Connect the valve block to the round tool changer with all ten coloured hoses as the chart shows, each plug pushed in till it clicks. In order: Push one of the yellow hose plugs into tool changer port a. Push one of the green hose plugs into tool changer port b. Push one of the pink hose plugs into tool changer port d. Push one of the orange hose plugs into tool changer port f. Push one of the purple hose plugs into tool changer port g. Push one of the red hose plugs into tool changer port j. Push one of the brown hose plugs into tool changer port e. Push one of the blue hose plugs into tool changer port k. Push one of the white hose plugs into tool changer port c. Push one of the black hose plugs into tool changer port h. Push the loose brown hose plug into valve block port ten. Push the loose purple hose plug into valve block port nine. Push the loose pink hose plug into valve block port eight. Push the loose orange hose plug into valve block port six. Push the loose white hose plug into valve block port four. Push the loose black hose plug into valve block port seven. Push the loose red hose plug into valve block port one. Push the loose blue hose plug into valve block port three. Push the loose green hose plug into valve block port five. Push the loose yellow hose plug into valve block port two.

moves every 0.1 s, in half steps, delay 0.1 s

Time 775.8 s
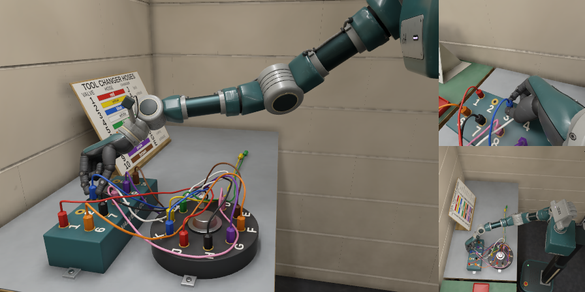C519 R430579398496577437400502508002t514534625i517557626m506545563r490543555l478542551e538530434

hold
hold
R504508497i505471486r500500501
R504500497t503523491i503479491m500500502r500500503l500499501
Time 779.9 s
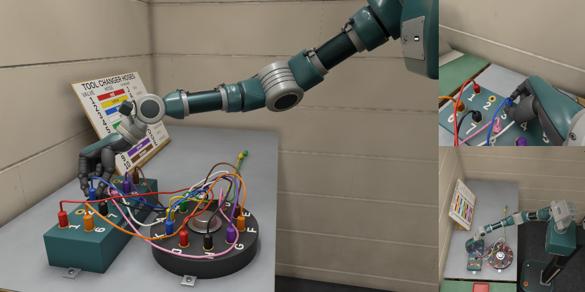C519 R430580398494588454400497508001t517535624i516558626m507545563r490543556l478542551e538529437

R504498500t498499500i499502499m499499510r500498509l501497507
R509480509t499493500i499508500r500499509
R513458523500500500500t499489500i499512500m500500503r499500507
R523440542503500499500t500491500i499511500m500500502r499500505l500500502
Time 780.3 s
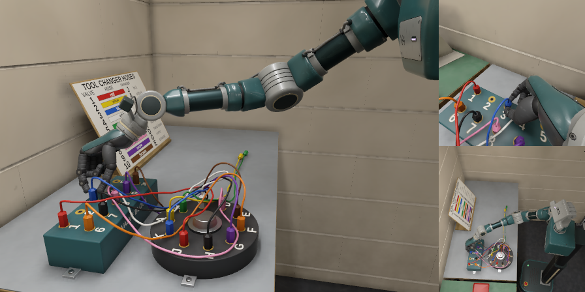C519 R431577400494589454400498508009t515530624i515564625m506543573r490540565l479539558e539529439

R535430558505500498500t500496500i500504500m500500501r500500501e525478566
R546436566517502498500i500499500r500500499
R554448568527504496500
R558458570531504494500r500500499
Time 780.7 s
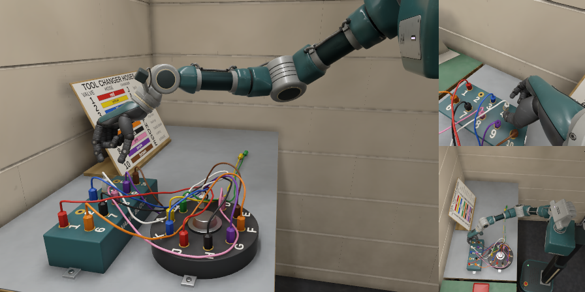C519 R440563416494594465401498510018t515524624i515570625m506543574r490540567l478539559e547524456

R560466574531502494500
R562476575528502495500
R564482576526502494500
R565486577526502494500
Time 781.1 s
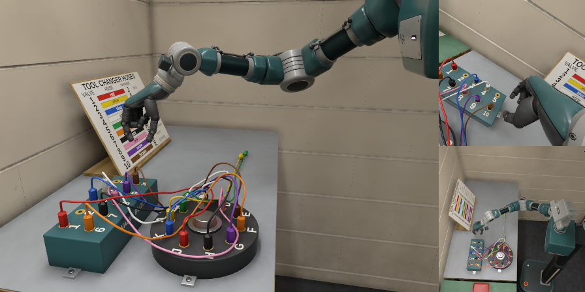C519 R452557431497599483401499512018t515524624i515570625m506543574r490540566l478539559e554521465

R565490577526502494500e550472550
R568494576526504494500
R568498576526504494500
R566502575524502493500
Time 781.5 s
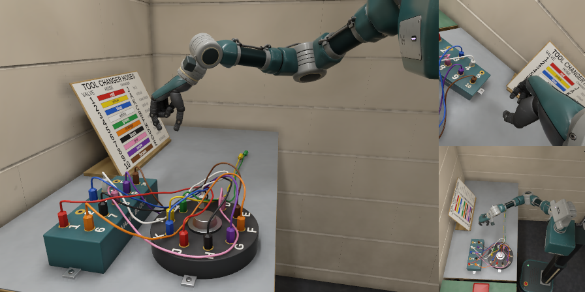C519 R467555449500600503401500514018t515524624i515570625m506543574r490540566l478539559e566516476

R566504575523502495500
R566508575523504495500
R566510575524504493500
R567514573524502493500
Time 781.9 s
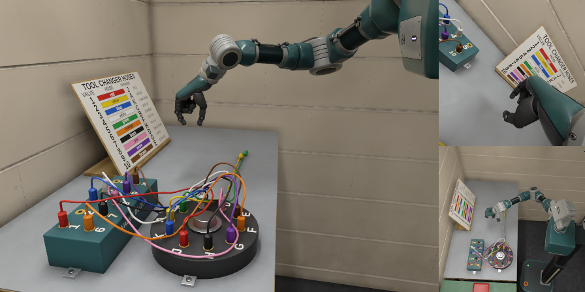C519 R481557467505598520401501517018t515524624i515570625m506543574r490540566l478539559e579512483

R567516573524502493500
R567520573524504493500
R567524573526504494500e553470515
R566528572526502494500
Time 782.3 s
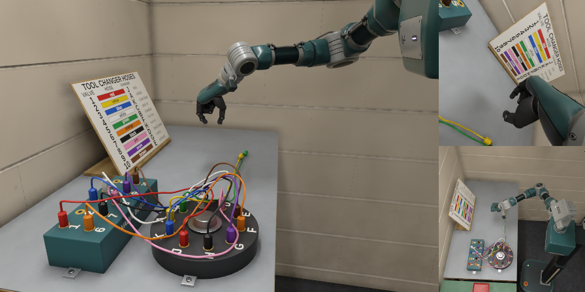C519 R498562487511591540402503520018t515524624i515570625m506543574r490540566l478539559e595505488

R565532569527502492500
R563536568527504492500
R563542568530506491500
R560550565533504490500
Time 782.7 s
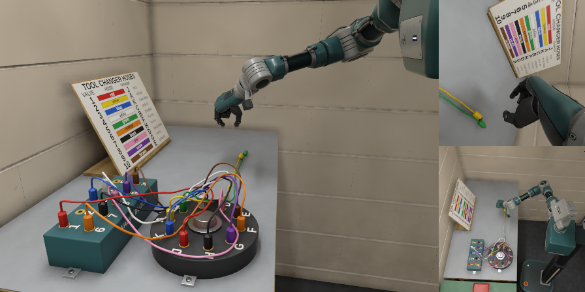C519 R512569503518580558403505524018t515524624i515570625m506543574r490540566l478539559e604502489

R555556557534504489500
R546562545534504489500
R535564535533504490500
R524558522522502494500
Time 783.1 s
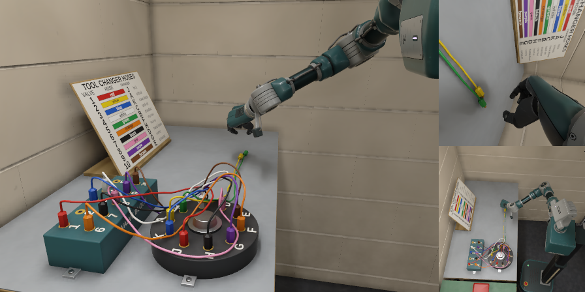C519 R521580514525564573404506528018t515524624i515570625m506543574r490540566l478539559e605506488

R515548510511502497500
R507526504
R504508497503500499500
hold
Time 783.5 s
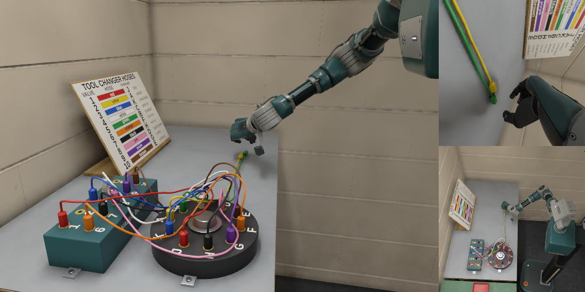C519 R524589517527558577405506529018t515524624i515570625m506543574r490540566l478539559e603512485

hold
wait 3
R498498499
hold
hold
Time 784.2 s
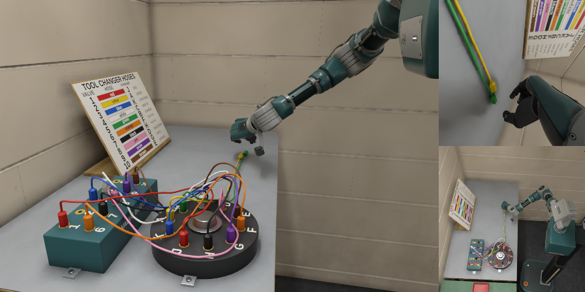C519 R524589517527557577405506529018t515524624i515570625m506543574r490540566l478539559e603512485

hold
R502512496
R502526496
R502536496e488516493
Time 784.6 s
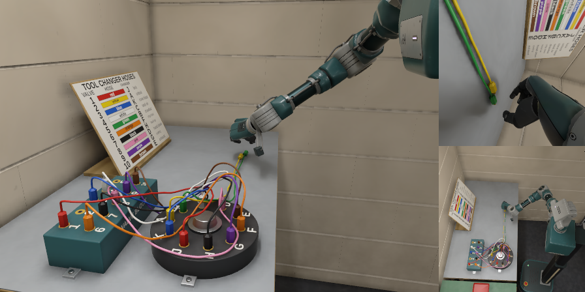C519 R524591517528557577405506529018t515524624i515570625m506543574r490540566l478539559e602514484

R502538496
R502536496499502502500
R503534495
R502518496500500500500
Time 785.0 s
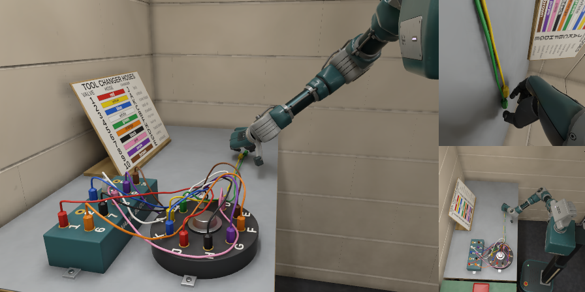C519 R524598517528558577405506530018t515524624i515570625m506543574r490540566l478539559e600517483

hold
hold
Rt500502500i501498500
Rt500504500i501496500
Rt500504500
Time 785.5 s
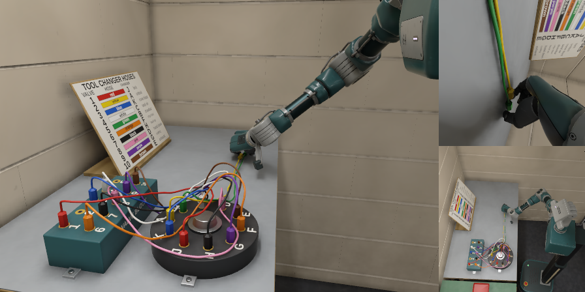C519 R524600517528557577405506530017t515524624i514570625m506543574r490540566l478539559e599519482

Rt500504500i501496500
Rt500504500i501495500
hold
Rt500503500i501494500
